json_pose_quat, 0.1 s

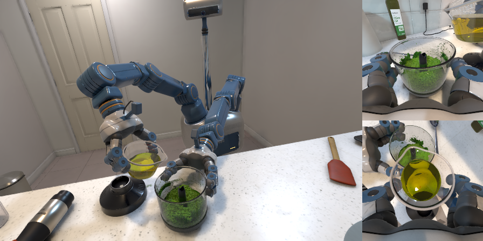R 572 -550 147, 55 23 -81, 53 -84 12, 71, tips 0 -48 116, 16 50 117, -16 40 117. L 624 -447 70, 67 -74 -11, -74 -67 0, 99, tips 0 61 118, 15 -61 118, -15 -59 118. Camera 959 -574 376, -87 33 -38, 39 92 -10
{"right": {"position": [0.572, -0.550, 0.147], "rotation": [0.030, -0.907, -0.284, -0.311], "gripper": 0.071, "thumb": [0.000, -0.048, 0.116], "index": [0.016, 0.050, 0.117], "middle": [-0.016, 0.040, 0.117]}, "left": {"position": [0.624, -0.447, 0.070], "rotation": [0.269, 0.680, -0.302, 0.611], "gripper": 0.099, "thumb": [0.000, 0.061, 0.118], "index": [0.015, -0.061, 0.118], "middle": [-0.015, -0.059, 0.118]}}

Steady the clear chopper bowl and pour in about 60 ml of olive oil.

{"right": {"position": [0.572, -0.550, 0.148], "gripper": 0.057, "thumb": [0.000, -0.035, 0.115], "index": [0.015, 0.037, 0.116], "middle": [-0.015, 0.032, 0.116]}, "left": {"position": [0.623, -0.447, 0.070], "rotation": [0.269, 0.680, -0.302, 0.612], "gripper": 0.084, "thumb": [0.000, 0.054, 0.119], "index": [0.015, -0.054, 0.119], "middle": [-0.015, -0.054, 0.119]}}
